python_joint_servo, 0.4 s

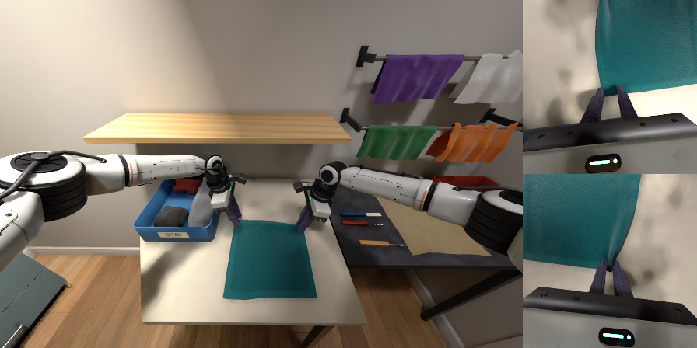R joints 77 31 -95 71 93 -67 130, 549 -147 25, 0 22 -98, 100 -2 0, 15. L joints 89 18 -115 62 -67 59 -54, 570 89 42, 0 -22 -97, -100 2 0, 31. Torso joints 394. Base. Head 0 38. Camera 156 0 577, 79 0 -61, 0 -100 0
right.servo_j([1.345, 0.539, -1.662, 1.247, 1.626, -1.166, 2.267])
right.gripper.move(0.015)
left.servo_j([1.552, 0.313, -2.002, 1.083, -1.177, 1.033, -0.944])
left.gripper.move(0.031)
torso.move(0.394)
base.move(0.000, 0.000, 0.000)
head.move(-0.002, 0.659)

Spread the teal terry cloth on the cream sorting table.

right.gripper.move(0.010)
